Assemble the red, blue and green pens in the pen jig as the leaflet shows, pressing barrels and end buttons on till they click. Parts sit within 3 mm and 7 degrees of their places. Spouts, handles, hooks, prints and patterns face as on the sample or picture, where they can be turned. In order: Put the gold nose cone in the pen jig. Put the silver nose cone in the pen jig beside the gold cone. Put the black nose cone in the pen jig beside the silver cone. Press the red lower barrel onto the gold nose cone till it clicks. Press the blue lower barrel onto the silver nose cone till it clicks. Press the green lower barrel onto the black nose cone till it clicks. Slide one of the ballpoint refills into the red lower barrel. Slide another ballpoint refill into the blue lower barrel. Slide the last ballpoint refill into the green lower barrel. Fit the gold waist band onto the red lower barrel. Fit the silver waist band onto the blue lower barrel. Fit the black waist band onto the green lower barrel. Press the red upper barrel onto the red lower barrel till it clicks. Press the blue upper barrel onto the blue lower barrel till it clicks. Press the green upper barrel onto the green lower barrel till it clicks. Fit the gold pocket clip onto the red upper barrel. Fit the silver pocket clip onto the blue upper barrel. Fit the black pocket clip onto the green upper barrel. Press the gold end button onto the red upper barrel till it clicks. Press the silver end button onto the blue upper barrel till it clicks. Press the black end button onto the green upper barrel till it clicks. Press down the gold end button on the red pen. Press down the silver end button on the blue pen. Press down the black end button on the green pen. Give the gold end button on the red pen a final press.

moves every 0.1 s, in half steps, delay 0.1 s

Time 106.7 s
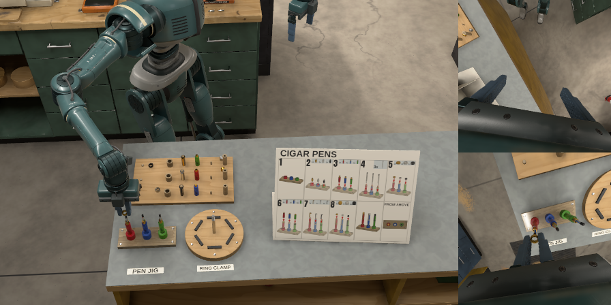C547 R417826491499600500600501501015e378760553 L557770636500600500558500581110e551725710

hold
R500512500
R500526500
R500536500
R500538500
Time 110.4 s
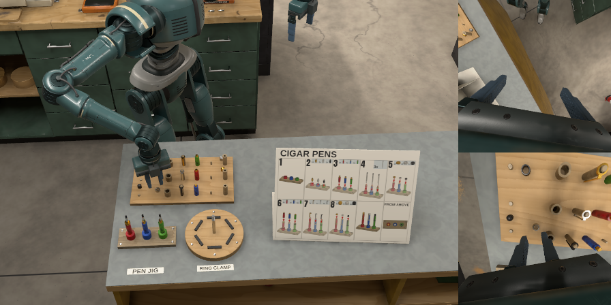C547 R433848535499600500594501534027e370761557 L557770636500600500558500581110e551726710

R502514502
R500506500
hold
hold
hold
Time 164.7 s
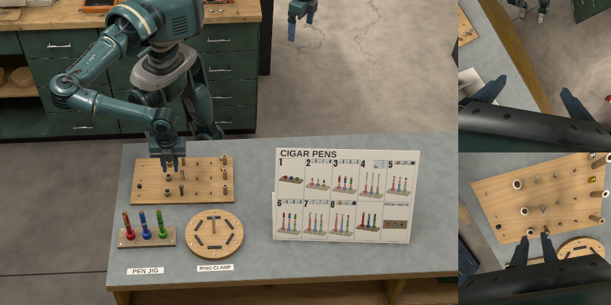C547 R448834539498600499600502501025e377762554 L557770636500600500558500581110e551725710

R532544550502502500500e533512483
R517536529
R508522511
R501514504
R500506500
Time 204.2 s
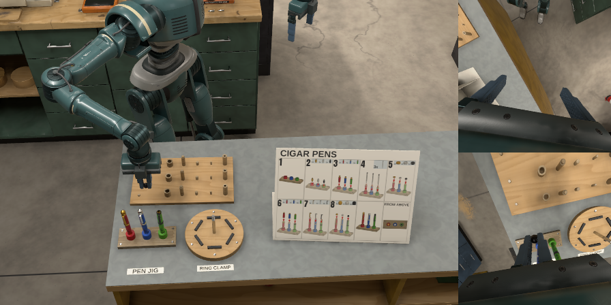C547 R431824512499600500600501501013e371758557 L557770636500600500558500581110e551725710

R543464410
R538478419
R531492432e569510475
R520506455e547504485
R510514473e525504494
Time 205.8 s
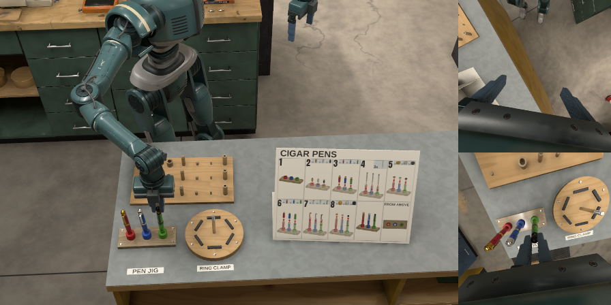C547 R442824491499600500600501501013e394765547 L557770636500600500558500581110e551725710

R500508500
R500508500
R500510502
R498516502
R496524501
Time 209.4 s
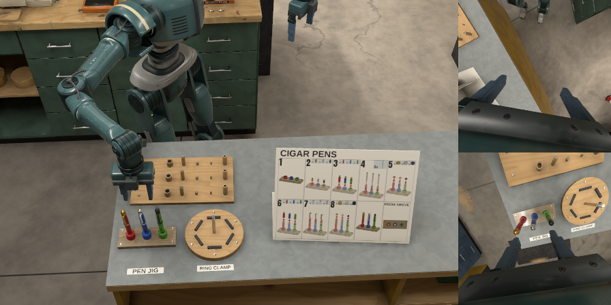C547 R429809491499600500600501501060e385761550 L557770636500600500558500581110e551725710

R458530497502500498500
R444542497503500496500
R444550495501500494500
R458552497
R476548498
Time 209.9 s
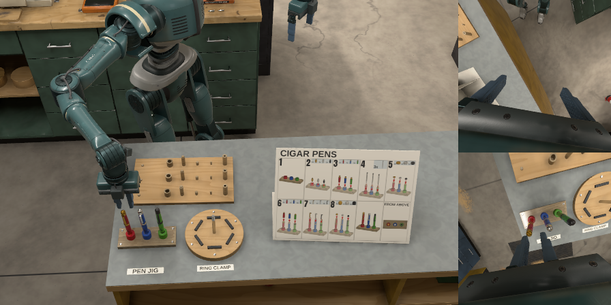C547 R418818490502600501600498501024e379761553 L557770636500600500558500581110e551725710

R492538501
R500524500
R500512500
R500504500
hold
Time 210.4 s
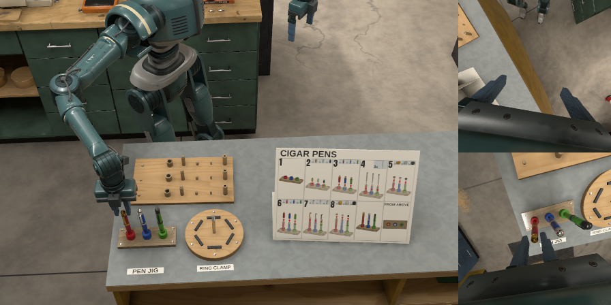C547 R416825490502600501600498501024e377761553 L557770636500600500558500581110e551725710

R500500500500500500476
hold
R500500500
hold
hold
R504502503499500504500
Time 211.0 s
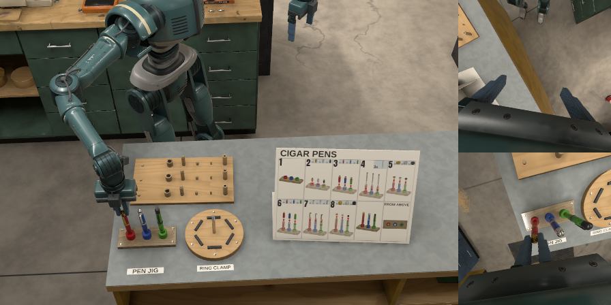C547 R416825490502600501600498501013e377761553 L557770636500600500558500581110e551725710

R505504507497500506500
R506504511493500507500
R506504513491500505500
R502504500500500500500
R498504489509500497500
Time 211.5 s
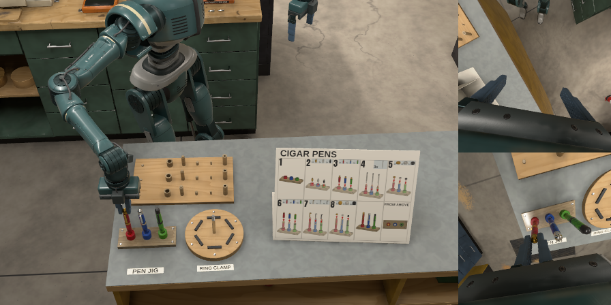C547 R417825492498600496600502501013e376760554 L557770636500600500558500581110e551725710

R500504488509500497500
R501504494
hold
R500504498500500500500
hold
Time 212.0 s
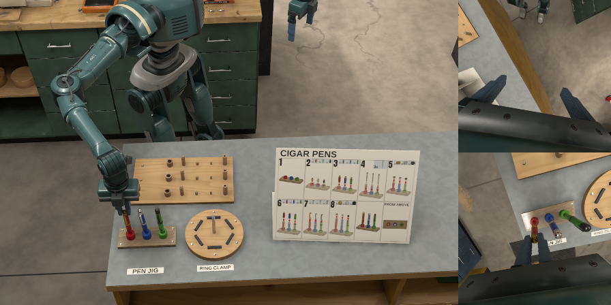C547 R417825490499600500600501501013e378762553 L557770636500600500558500581110e551725710

hold
R500500500
hold
hold
hold
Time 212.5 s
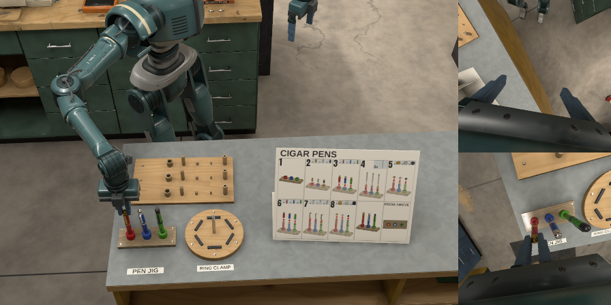C547 R417825490499600501600501501013e378762553 L557770636500600500558500581110e551725710

R500502498500500500511
hold
R500500500
hold
hold
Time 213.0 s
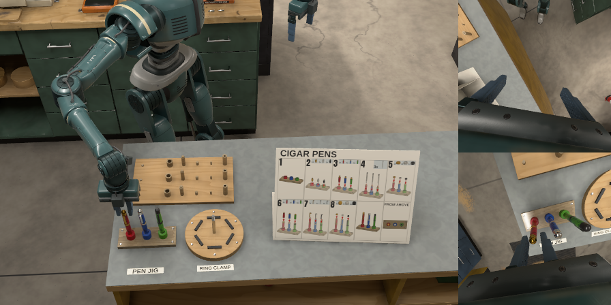C547 R417825490499600501600501501024e379762553 L557770636500600500558500581110e551725710

R500494500
R500486500
R506474499
R514464500500500498500
R532470501501500496500
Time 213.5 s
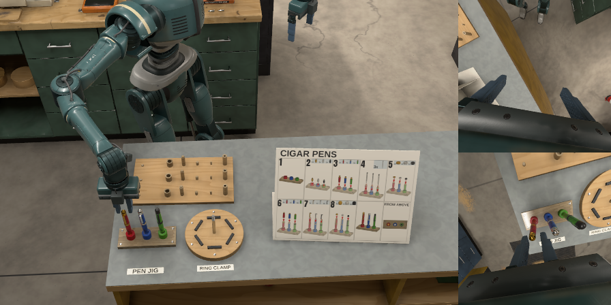C547 R418821490499600500600501501024e378761553 L557770636500600500558500581110e551725710

R548484502501500496500
R548508502501500496500
R536524502
R520530501
R508528501
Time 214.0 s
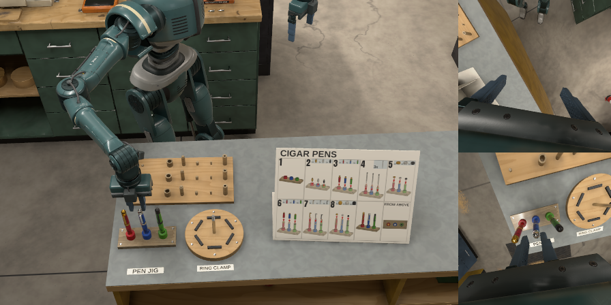C547 R428821491502600501600498501024e383763551 L557770636500600500558500581110e551725710

R502522500
R500514500
R500506500
hold
R500500500500500500476
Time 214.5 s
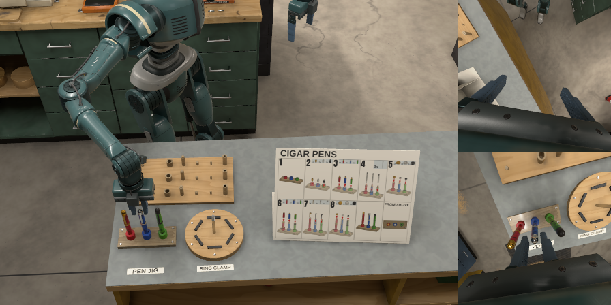C547 R428825490502600501600498501024e384764550 L557770636500600500558500581110e551725710

hold
hold
hold
hold
R502502502500500502500
R503502505497500506500
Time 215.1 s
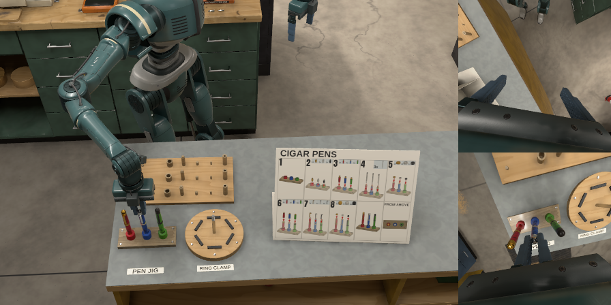C547 R428825490502600501600498501013e384764550 L557770636500600500558500581110e551725710

R507504509495500507500
R508504513491500505500
R503504505498500502500
R500504490506500499500
R498502486511500498500
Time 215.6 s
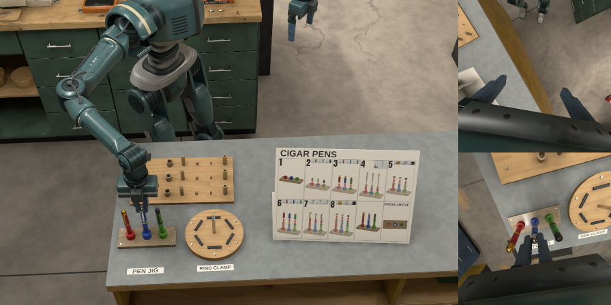C547 R429825492498600496600502501013e383763551 L557770636500600500558500581110e551725710

hold
hold
hold
hold
R500504498500500500511
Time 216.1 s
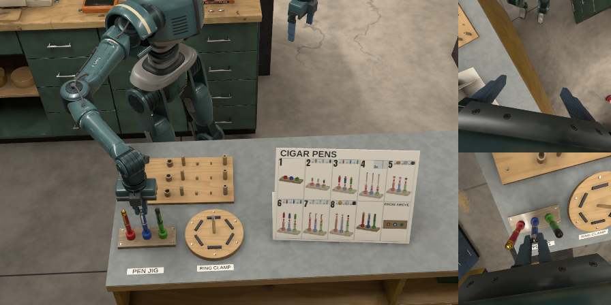C547 R429825491499600501600501501013e385764550 L557770636500600500558500581110e551725710

hold
hold
hold
R500496500
R500486500
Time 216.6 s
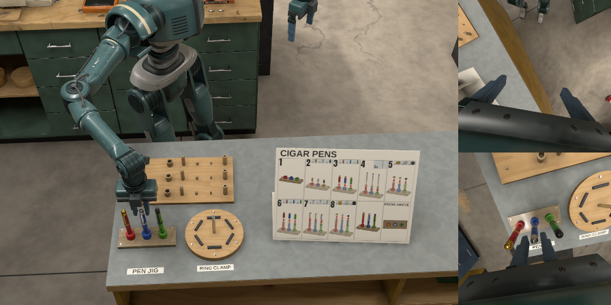C547 R429826490499600501600501501024e386764550 L557770636500600500558500581110e551725710

R504476501
R510464502
R524464502498500498500
R544476503
R552496503498500498500
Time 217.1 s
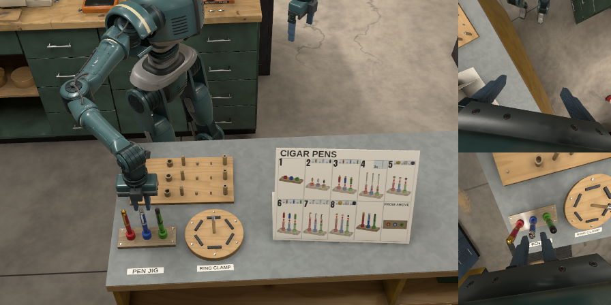C547 R431820491500600500600500501024e386763549 L557770636500600500558500581110e551725710

R544516501500500498500
R528528501500500498500
R514530502
R504526501
R500518500
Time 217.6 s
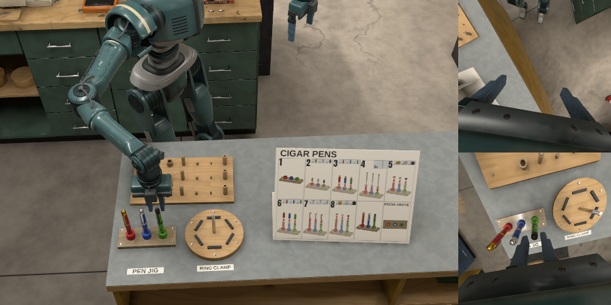C547 R441823491501600500600499501024e392766548 L557770636500600500558500581110e551725710

hold
R500502500
R500500500500500500476
hold
R500500500
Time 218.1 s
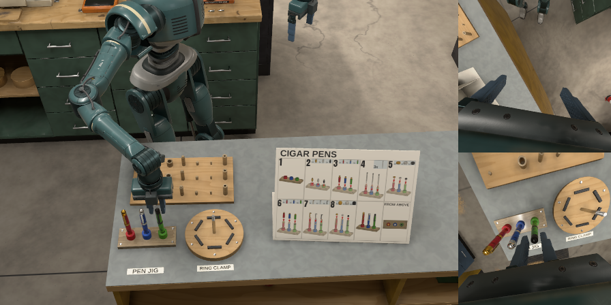C547 R441825491502600500600498501023e392766548 L557770636500600500558500581110e551725710

hold
hold
R502502502500500502500
R503504505499500504500
R505504509495500505500
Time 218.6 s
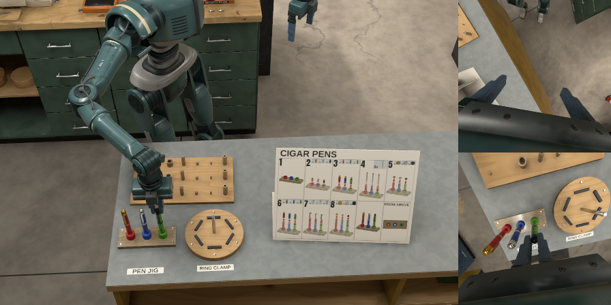C547 R441825491501600500600499501013e392766548 L557770636500600500558500581110e551725710

R506504511493500505500
R504504503498500502500
R500504490506500499500
R498504486509500497500
hold
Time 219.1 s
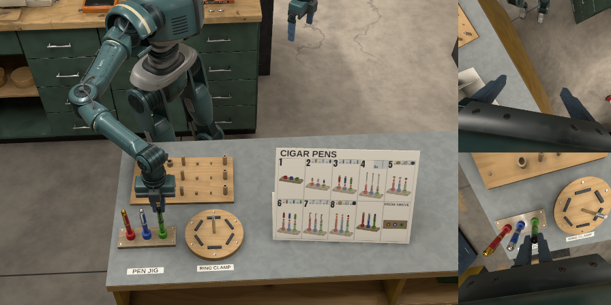C547 R442826492499600498600501501013e392766547 L557770636500600500558500581110e551725710

hold
hold
R500504500500500500511
hold
hold
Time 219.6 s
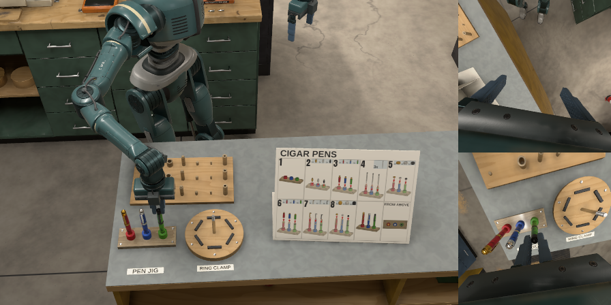C547 R442826491499600500600501501018e394767547 L557770636500600500558500581110e551725710

hold
R498496500
R498488498
R500474498500500500536
R498456500
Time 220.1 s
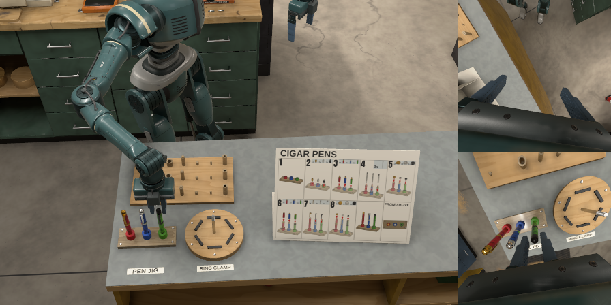C547 R442825491499600500600501501024e394766547 L557770636500600500558500581110e551725710

R492442501
R476436500
R462444500
R449462500
R451480500
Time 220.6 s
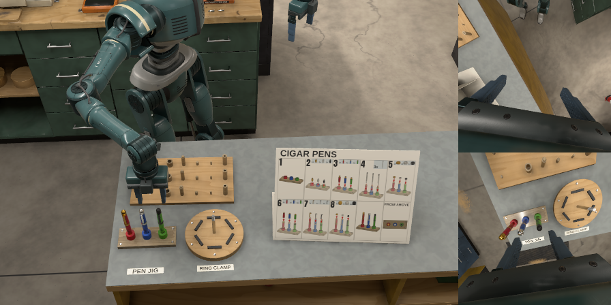C547 R437811491499600500600501501060e390763548 L557770636500600500558500581110e551725710

R464492498
R480496499
hold
hold
hold
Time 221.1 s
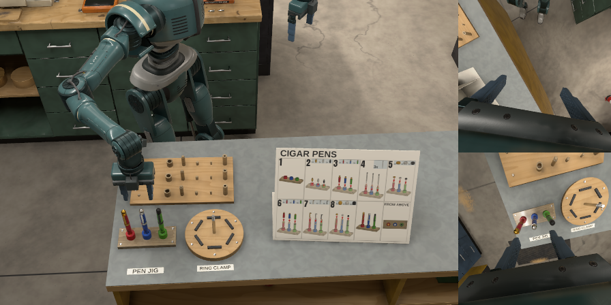C547 R429808491499600500600501501060e385761550 L557770636500600500558500581110e551725710

R490508500500500500464
R478516498
R458530497500500498500
R446542497501500496500
R446550497
R458552497500500498500
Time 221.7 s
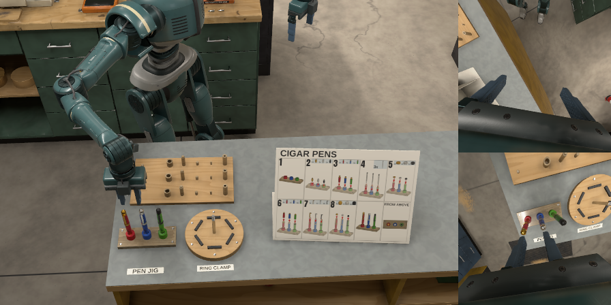C547 R422814490501600501600499501030e380761552 L557770636500600500558500581110e551725710

R478546498
R490538500
R500524500
R500514500
hold
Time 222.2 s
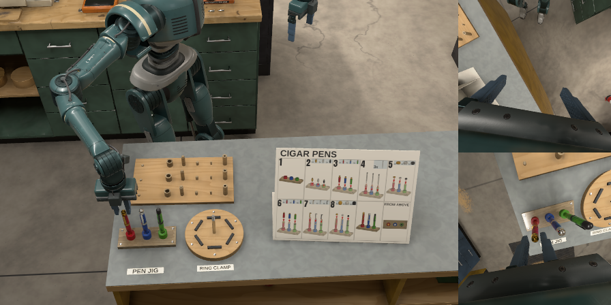C547 R416824490501600501600499501024e377761553 L557770636500600500558500581110e551725710

hold
hold
R500500500500500500476
hold
hold
hold
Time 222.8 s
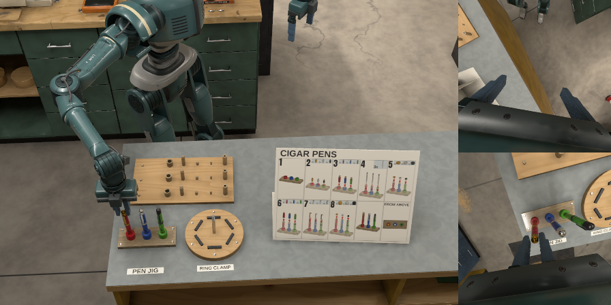C547 R416825490501600501600499501014e378761553 L557770636500600500558500581110e551725710

hold
hold
R502500502500500502500
R503502505499500504500
R505504509495500505500
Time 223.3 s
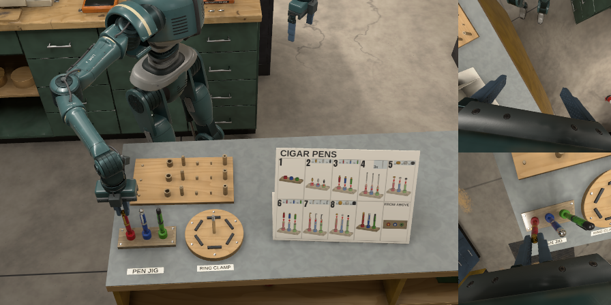C547 R416825490501600501600499501013e378761553 L557770636500600500558500581110e551725710

R506504513491500503500
R503504509
R499504494504500499500
R498504486510500500500
hold
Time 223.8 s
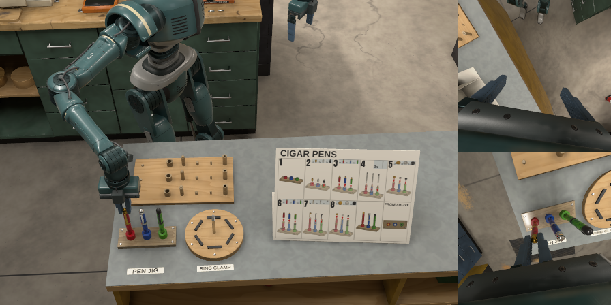C547 R417825492499600496600501501013e376761554 L557770636500600500558500581110e551725710

R501504496
hold
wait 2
R500502500
hold
hold
